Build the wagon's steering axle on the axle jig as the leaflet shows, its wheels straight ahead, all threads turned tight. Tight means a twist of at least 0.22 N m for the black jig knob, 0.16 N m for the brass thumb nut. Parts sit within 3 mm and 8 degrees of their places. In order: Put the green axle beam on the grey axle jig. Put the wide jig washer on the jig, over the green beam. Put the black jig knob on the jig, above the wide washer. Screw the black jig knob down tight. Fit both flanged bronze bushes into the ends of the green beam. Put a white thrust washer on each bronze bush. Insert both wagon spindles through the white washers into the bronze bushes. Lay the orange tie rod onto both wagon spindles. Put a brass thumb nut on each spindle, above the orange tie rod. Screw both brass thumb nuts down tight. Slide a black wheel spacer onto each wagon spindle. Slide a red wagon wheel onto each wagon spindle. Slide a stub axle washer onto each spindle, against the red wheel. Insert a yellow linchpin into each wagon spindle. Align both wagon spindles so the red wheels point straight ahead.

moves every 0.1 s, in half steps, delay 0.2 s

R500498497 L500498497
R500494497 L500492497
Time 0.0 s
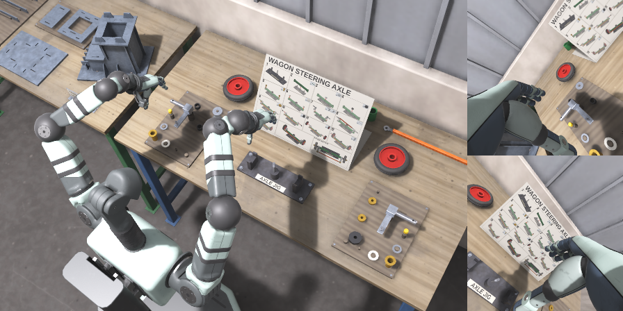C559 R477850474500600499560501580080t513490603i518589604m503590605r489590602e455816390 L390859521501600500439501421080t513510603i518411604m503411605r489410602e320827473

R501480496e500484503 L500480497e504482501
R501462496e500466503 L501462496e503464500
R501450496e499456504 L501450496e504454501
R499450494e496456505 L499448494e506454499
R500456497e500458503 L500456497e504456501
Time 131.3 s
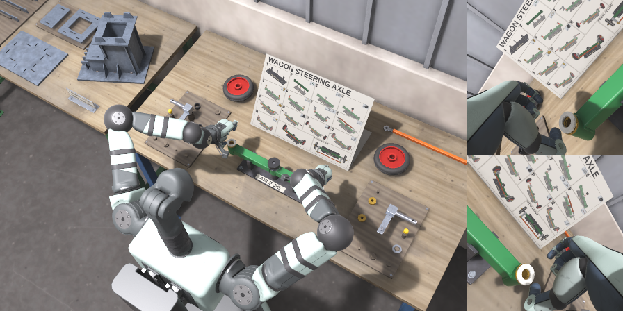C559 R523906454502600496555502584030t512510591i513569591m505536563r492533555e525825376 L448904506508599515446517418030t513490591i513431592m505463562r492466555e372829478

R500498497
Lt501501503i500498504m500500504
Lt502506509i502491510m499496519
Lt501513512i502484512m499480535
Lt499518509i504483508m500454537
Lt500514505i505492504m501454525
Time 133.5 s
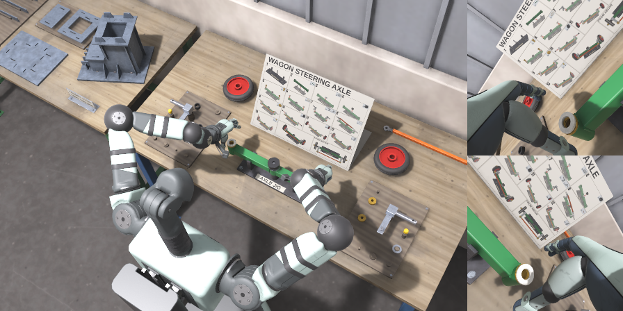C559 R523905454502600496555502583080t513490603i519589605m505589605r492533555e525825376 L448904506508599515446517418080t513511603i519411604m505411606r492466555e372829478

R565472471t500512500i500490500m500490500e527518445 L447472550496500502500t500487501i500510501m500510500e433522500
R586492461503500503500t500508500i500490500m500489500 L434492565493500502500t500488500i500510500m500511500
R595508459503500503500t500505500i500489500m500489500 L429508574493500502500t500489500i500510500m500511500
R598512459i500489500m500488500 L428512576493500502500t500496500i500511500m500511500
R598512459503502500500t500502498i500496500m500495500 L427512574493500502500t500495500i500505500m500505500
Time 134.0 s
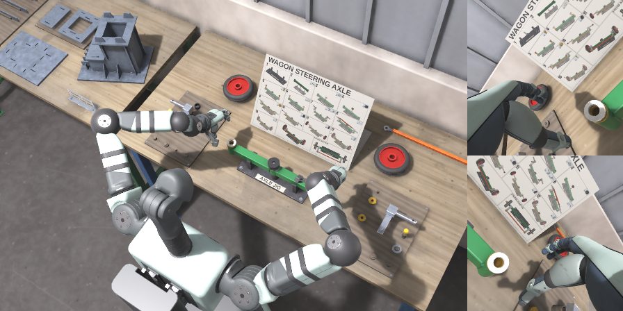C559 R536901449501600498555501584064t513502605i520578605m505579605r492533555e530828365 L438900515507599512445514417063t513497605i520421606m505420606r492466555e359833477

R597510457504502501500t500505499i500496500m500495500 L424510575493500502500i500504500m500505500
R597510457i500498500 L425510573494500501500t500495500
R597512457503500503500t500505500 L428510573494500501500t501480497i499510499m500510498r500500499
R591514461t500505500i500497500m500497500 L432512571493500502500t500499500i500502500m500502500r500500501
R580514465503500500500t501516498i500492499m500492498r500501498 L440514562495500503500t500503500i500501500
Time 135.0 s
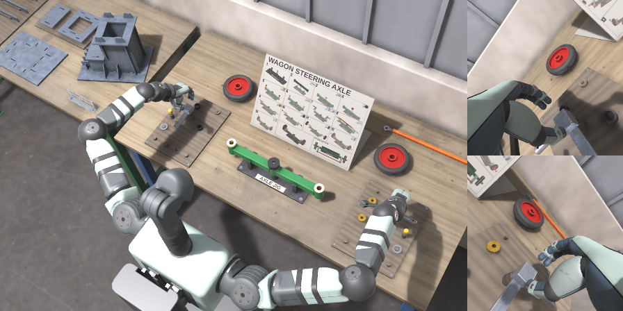C559 R581908431498600503555498583037t513515604i520565605m505565605r492534555e537842349 L405908549504600501445503417041t513487605i520434605m505433606r492466556e346844477

hold
L498498499
Le503508505
hold
R496498499e503506503
hold
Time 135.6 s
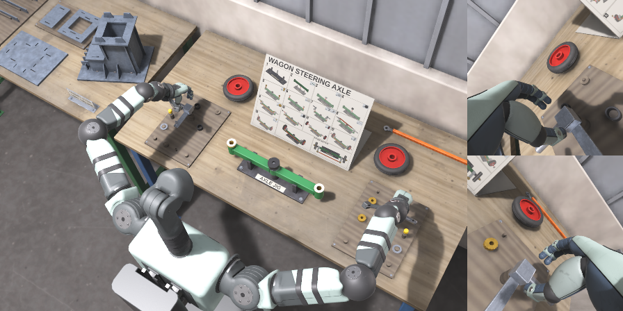C559 R582909431499600503555498583042t513512604i520567605m505567605r492534555e537843349 L404909550504600501445503417041t513488605i520434605m505433606r492466556e346845477

hold
hold
R498516499 L498518496
R497532500500500497500 L498534496499502502500
R497536500 L498538496
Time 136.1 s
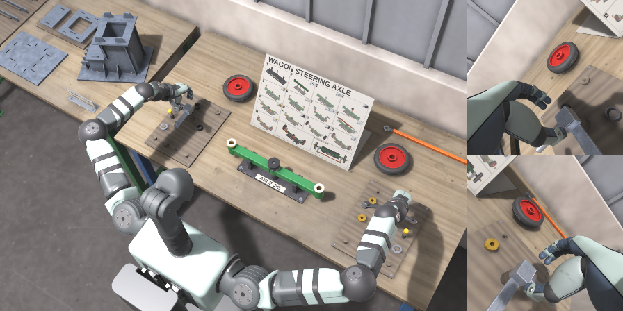C559 R582909431499600503555498583042t513512604i520567605m505567605r492534555e537843349 L404909550504600501445503416041t513488605i520434605m505433606r492466556e346845478

R497526500 L500528497
R498516499 L500516497
hold
hold
hold
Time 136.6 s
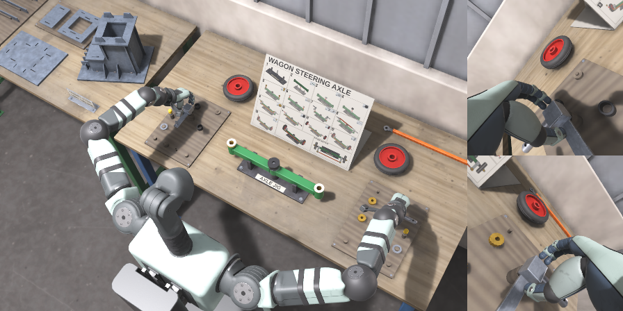C559 R582916432500600503555498584042t513512604i520567605m505567605r492534555e538846350 L404916550503600500444502417041t513488605i520434605m505433606r492466556e347848479

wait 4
Rt500504500i500496500m500497500 Lt500496500i500503500m500504500
Rt500505500i500495500m500496500 Lt500495500i500505500m500506500
Rt500505500i500495500m500496500
Rt500504500i500495500m500496500 L498498499t500495500i500505500m500506500
Rt500504500i500495500m500496500 Lt500496500i500505500m500506500
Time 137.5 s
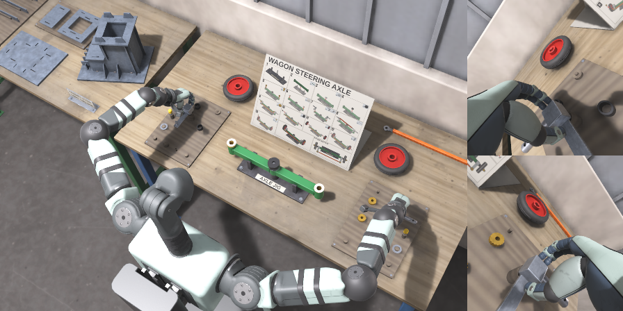C559 R582916432500600503555498584038t513514604i520564605m505565605r492534555e538846350 L404916550503600500444502417037t513485605i520436605m505436606r492466556e347848479

Ri500495500m500496500 Lt500496500i500505500m500506500
R498498496t500504500i500500499m500496500 Lt500496500i500501500m500500499
Rt500504500m500496500 Lt500496499i500502499m500503498r500500499
Rt500503499i500496499m500499499 Lt501487497i499506498m500507497r500500498
Rt500510498i499491499m500495498r500500498 Lt501481494i499511497m499511496
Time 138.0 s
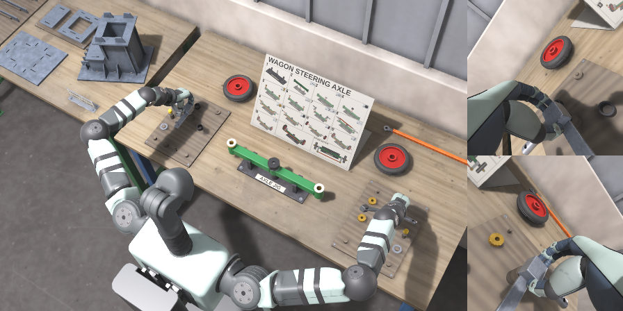C559 R582916432500600503555497584028t513519604i520560606m505560605r492534555e538846350 L405916550503600500444502417027t513481605i520441606m505441606r492466556e347848479

Rt501517495i499487498m500491497 Lt501480494i499511497m499512496r500500497
Rt501519494i498487497m499490497r500500498 Li499511497m499512496
Rt501519494i499487497m499490497r500500498 Lr500500498
Rt501519494r500500498 Lt502480494r500500498
Rr500500498 Lr500500498
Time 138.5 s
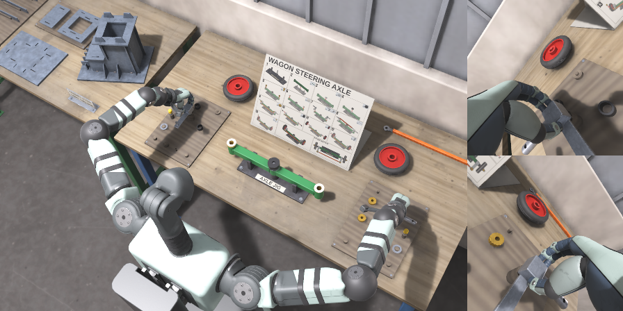C559 R582916432500600503555497584025t513521604i520559605m505559605r492534553e538846350 L404916550503600500444502417024t513479604i520442605m505442605r492466552e347848479

Rr500500498
Lr500500498
Rr500500498
hold
L498496496r500499498
Rr500501498
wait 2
R497492497 L498490496t501480493r500499499
R497486497i498487496r500501499 L498484496
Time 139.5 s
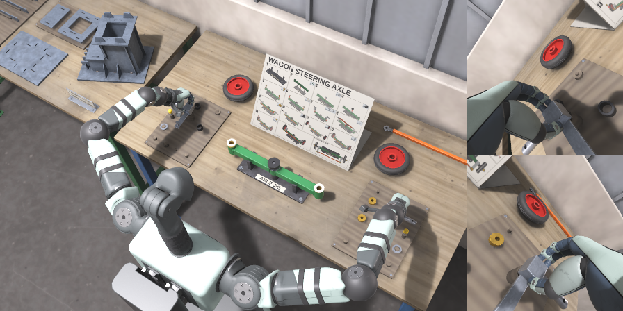C559 R582916432500600503555497583024t513521604i521559606m505559605r492535548e538846349 L404916550503600500444502417024t513479604i520442605m505442605r492465548e346848479

R498474496 L498474496503500500500
R498460496 L498460496
R497442497 L498442496
R494432501 L501432493500500500500
R477422510 L515422481
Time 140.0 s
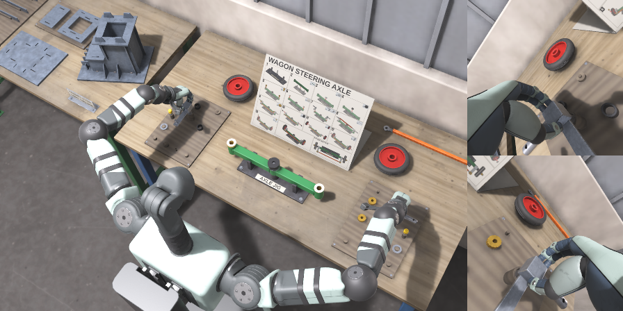C559 R582911431500600503555498583025t513521604i520558605m505558605r492536547e538845349 L404911550503600501444502417024t513479604i520442605m505442605r492464547e346847478

R454424519497500500500 L535424464499500502500
R429442527 L553442445500500503500
R412466532496500499500 L562466430499500504500
R403478534496500499500e489476527 L567478423499498504500e532476502
R403478537e488474534 L570480423499498504500
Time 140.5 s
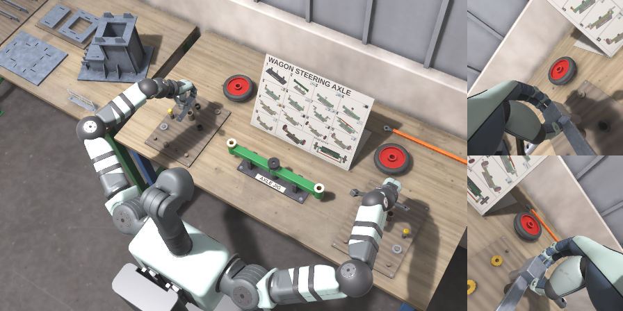C559 R571895436500600502555499583025t512521604i520558605m505558605r492536547e534836349 L413895541502600501444502417024t513479604i520442605m505442605r492464547e348838475

R403480537496500499500 L570482423499500504500
R404480536 L569480425499500504500
R403480534496498499500 L569480425499500504500
R404480533 L569480425499500504500
R409482532497500500500 L564482428499500504500
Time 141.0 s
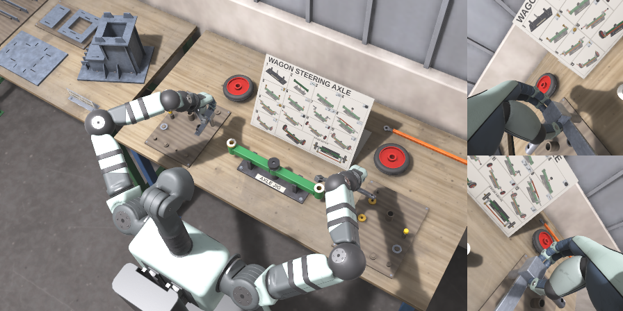C559 R546891446501600498555501583025t512520604i520558605m505558605r492536547e530828358 L431891522498600500445499417024t513479604i520442605m505442605r492464547e357830475

R420486528497500500500 L559484434
R438496522497500500500 L543494450499500502500
R456504513 L529504464499500502500
R477504507 L514506480
R492500501
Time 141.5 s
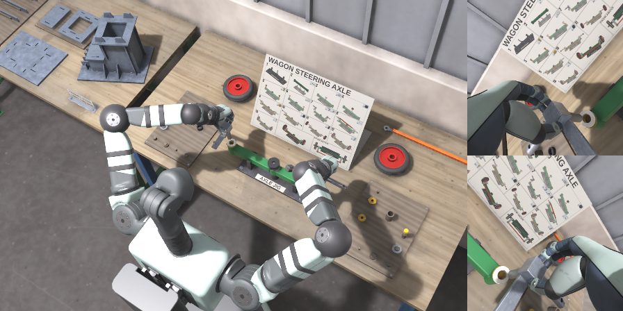C559 R526890453502600495555503583025t512520604i520558605m505558605r492536547e522820370 L446889507495600500445497417024t513479604i520442605m505442605r492464547e372822473

hold
hold
hold
Rt503521493i498489497
hold
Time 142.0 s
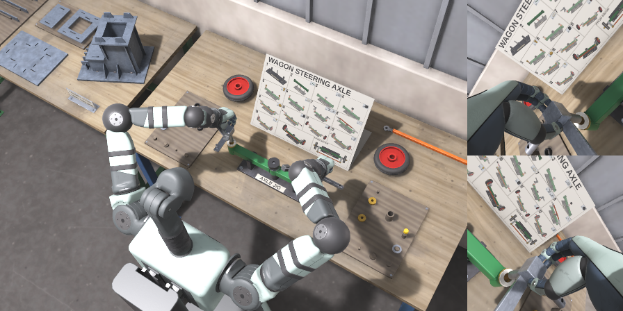C559 R524891454502600495555503583025t512520604i520558605m505558605r492536547e522819372 L448889505495600499445497417024t513479604i520442605m505442605r492464547e374821473

R499494494 L500496497
hold
R498496496
hold
hold
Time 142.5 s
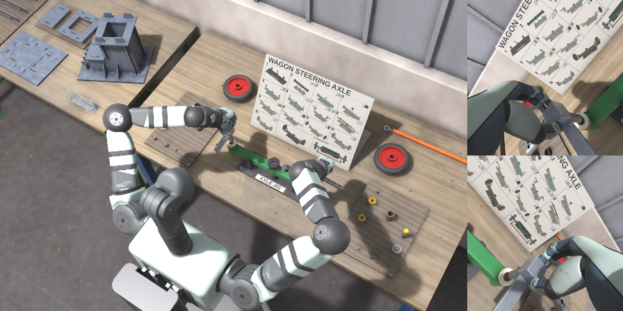C559 R524890453501600495555503583025t513521604i519558605m505558605r492536547e522819371 L448890505495600499445497417024t513479604i520442605m505442605r492464547e374821473

R497504497497498497500 L497506500503504505500
R497512497495496496500e504510514 L497514500508506509500
R497510497497496497500 L498510499
L500500497503502503500
Rt501520493 Lt500480494m500511496
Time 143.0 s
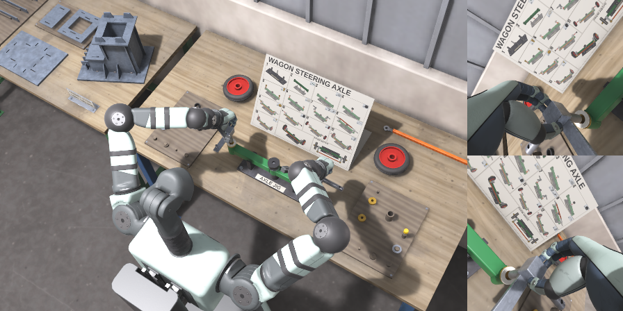C559 R524893453503600493554504584025t513521604i519558605m505558605r492536547e522820372 L448892506491600503443497418024t513479604i520442605m505442605r492464547e376822473

hold
hold
hold
R500502497 L498502499
R500506497 L498508499
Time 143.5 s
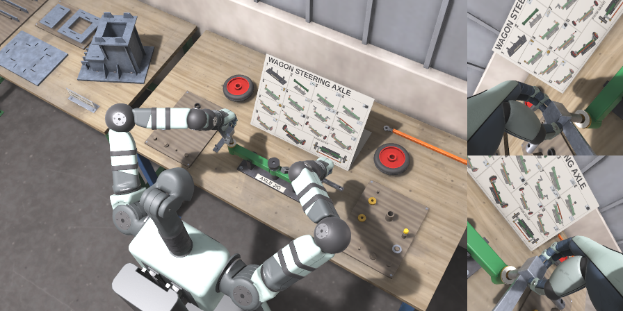C559 R524893453503600493553504585025t513521604i519558605m505558605r492536547e522820372 L448892506491600503443497418024t512480604i520442605m505442605r492464547e376821473

R500510500 L498510496
R499508502 L498508493
R498508499 L498508493
R498508499 L498508496e502514510
Le502512510
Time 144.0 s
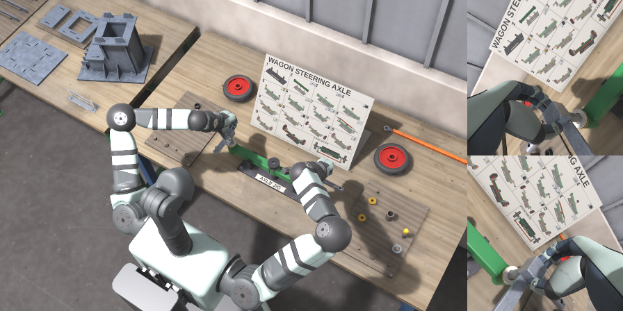C559 R524896454503600493553504585025t513521604i519558605m505558605r492536547e523821373 L448895506491600503443497418024t512480604i520442605m505442605r492464547e377822474

hold
R498496496 Lt502479493i499510498
L498496496
R498498496501500498500 L498498496
R497510497503500497500 L498512496500498500500
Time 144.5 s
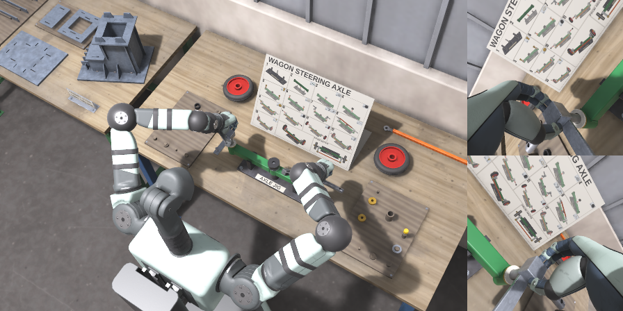C559 R524897454503600493553504585025t513521604i519558605m505558605r492536547e523822374 L448896506491600503443497418024t512480604i520442605m505442605r492464547e377824475

R497526495503502497500 L500528497500494500500
R498536496503502497500 L501536496
R498536496 L501536496
R498534496 L498530496
R500528497 L498524496
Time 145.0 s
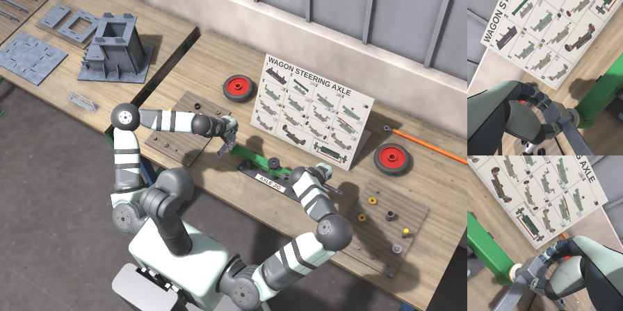C559 R524903454505600495554501584025t513520604i519558605m505558605r492536547e524824375 L448902505491600503445498417024t512479604i520442605m506442605r492464547e379826476

R501516496 L500512497
hold
hold
hold
R501504496500500500500t500511498i500495499m500496498 L501500496t501489498i499505499m500506498
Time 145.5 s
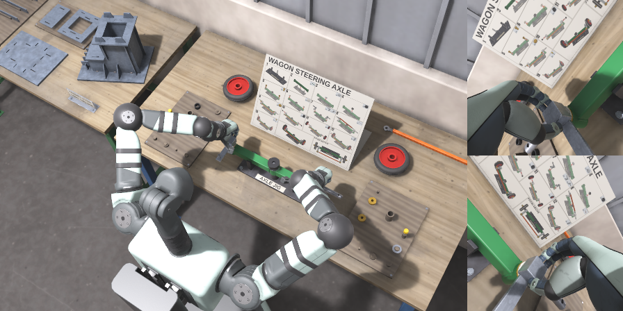C559 R524908454506600496554501584024t513520604i519557605m505557605r492536547e525826377 L448907506491600503445498417024t512479604i520442605m506442605r492464547e380828478

Rt499500500i500500501m500499500 Lt501500500i500500501m500501500
R501502496t500499500i500501500m500501500 Lt500501500i500499500m500499500
hold
Rt500499500i500501499m500501500 Lt500501500i500499500m500499500
Rm500501500 Li500499500m500499500
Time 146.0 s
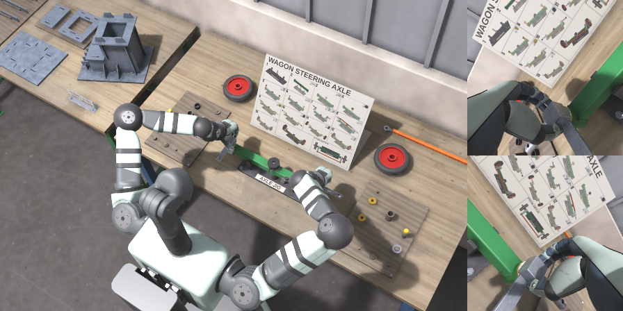C559 R524908454506600496554501584028t513518604i519559606m505559605r492536547e525826377 L448907506491600503445498417028t512481604i520441606m506441606r492464547e380828478

Rt500495500i500505500m500505500 Lt500505500i500495500m500495500
Rt500494500i500507500m500507500r500499504 L497498497t501507500i500493500m500493500r500501504
Rt500495500i500506500r500498505 Lt501505500i500494500r500502505
Ri500503500r500498506 Li500498500m500497500r500502506
Rr500499504 Lr500501505
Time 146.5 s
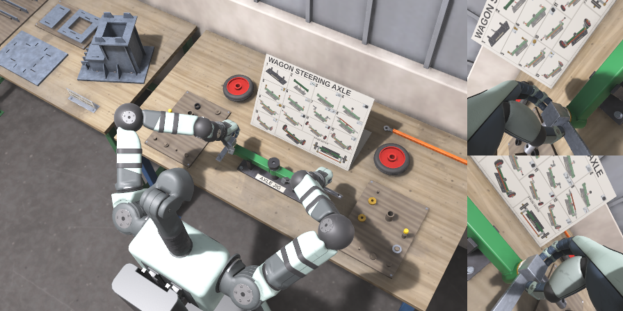C559 R524908453505600495554501584038t513514604i519564605m505564605r492536549e525826377 L448907505491600503445497417038t512486604i520435606m506435606r492465548e380828478

Rr500499504
Lr500500502
hold
Lr500500501
hold
hold
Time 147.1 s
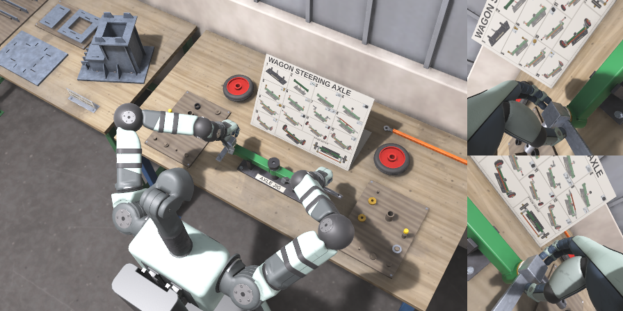C559 R524908453505600495554501584041t512512604i519566605m505566605r492533555e525826377 L448907505491600503445497417041t513488604i520434606m506433606r492466555e380828478

hold
hold
L500500500
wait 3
R498468496t500504500i500497500m500497500 L506474492503498500500t500496500i500504499m500505499
R501440498502500501500t500505500i500496500m500496500 L521452484504496501500t500495500i500506499m500506499
R514438514508496506500t500505500i501496500m500496500 L544450468507494501500t500495500i500505500
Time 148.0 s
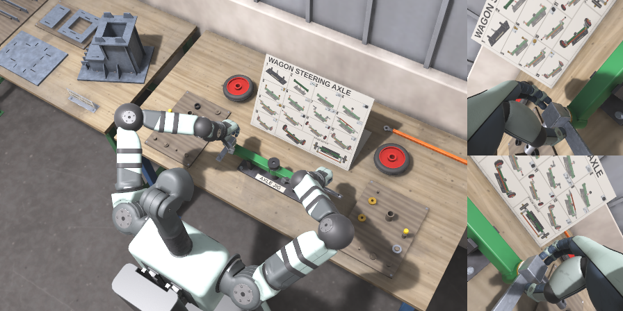C559 R524908453505600495554501584041t512512604i519566605m505566605r492533555e525826377 L448907506491600503445497417041t513488604i520434606m506433606r492466555e380828478

R529458531516492513500t500504500i501496500m500496500 L562462455509492502500t500496500i500504500m500505500
R543480545522488518500t500504500i500496500m500496500 L576476451512490502500t500496500i500503500
R548496549523486519500i500496500m500496500 L579484451512490502500t500499500i500501500m500501500
R548504552523486519500t500499500i499500500m501500500e533556494 L577488449512490502500t501489497i499505499m499505498r500500499
R544510551523488519500t501512498i499495499m500495499r500501499 L573486448512490502500t500499500i500500501m500501500r500500501e598488430
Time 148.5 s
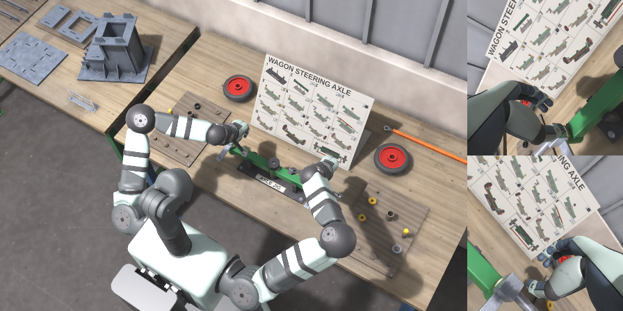C559 R529897460497600505549497587030t513518604i520561605m505561605r492533555e527827371 L460898498489599509450502413028t513482604i520441605m506441605r492466555e395821470

R537532546522488518500t500500501i500499500m500499500r500501500 L572486450511490499500t500494499i500502500m500503500r500501500e595486415
R531552538519490515500t500505499i500498500m500498500 L569484453511490499500t501484495i499508498m500508498r500500498e587494416
R519566524512494510500t501518494i499491498m500491497r500500499 L560488458510492500500t500499500i500502499m500501500r500500499
R507560511t500498500i500500501m500500501r500499500 L548492467507494501500t499506502i500498501m500497501r500500501
R497538503503500500500m500502501 L525494482506496499500t499511503
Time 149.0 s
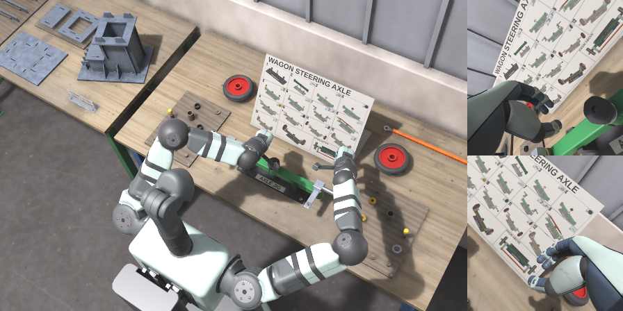C559 R539903473479595522540488591022t513523604i520557605m505557605r492534555e535841372 L481894486487598518458511410016t513474603i519444605m505445604r492467555e420818452

Rr500500501 L505496494i501497501r500500501
hold
hold
hold
hold
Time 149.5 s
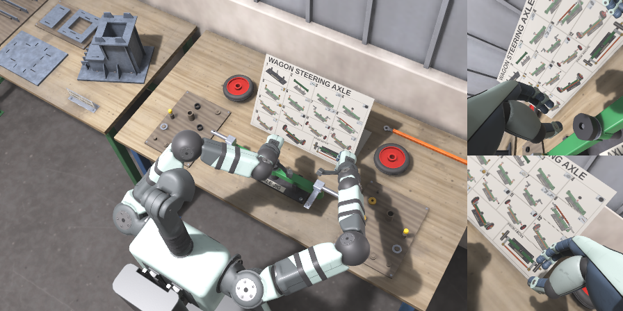C559 R541912475477594525539486591023t513522604i519557606m505557605r492534555e536846373 L488893481486597521461515409023t512478604i520443606m505442605r492466556e427820445

hold
R497498500 L497500500
hold
hold
hold
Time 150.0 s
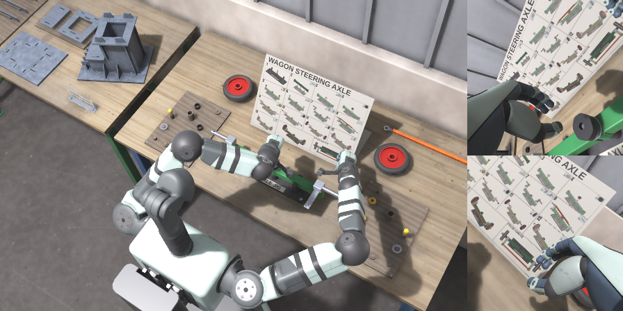C559 R541912475477594525540486591024t513521604i519557606m505558605r492534556e536846373 L488893481486597521461514409023t513479604i520443605m505442605r492466556e428820445

hold
Le501512514
Le501520524
Le501520524
hold
hold
